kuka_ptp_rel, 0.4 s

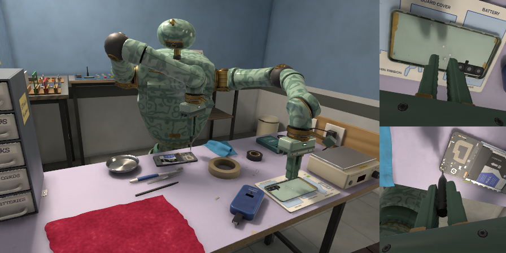R joints 138 0 -110 99 -87 82 -164, 452 56 94, 1 -1 -100, 76 -65 1, 11. L joints 126 37 -124 62 -94 86 17, 691 351 53, 8 1 -100, 39 -92 2, 12. Torso joints 139. Base. Camera 1282 -34 419, -94 9 -34, 8 100 5

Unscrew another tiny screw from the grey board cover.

R: PTP_REL {A1 -0.16, A2 -0.29, A3 -0.02, A4 -0.04, A5 -0.09, A6 -0.18, A7 0.34}
R: GRIP(0.0)
